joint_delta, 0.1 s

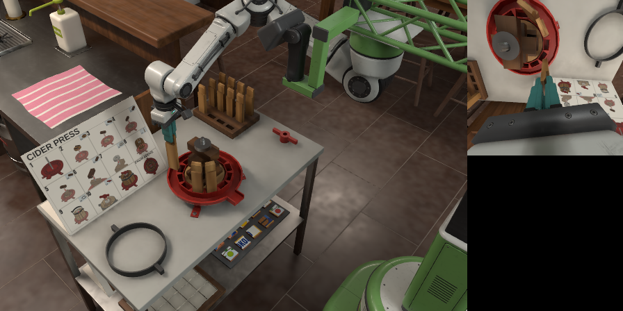R joints -5 112 -117 96 111 -63 76, 773 363 259, 0 -1 -100, -25 97 -1, 8. Torso joints 438. Base. Camera -80 1005 1172, 49 -54 -69, -74 -67 0

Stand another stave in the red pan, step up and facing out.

R508479522562448500686492 B500500500
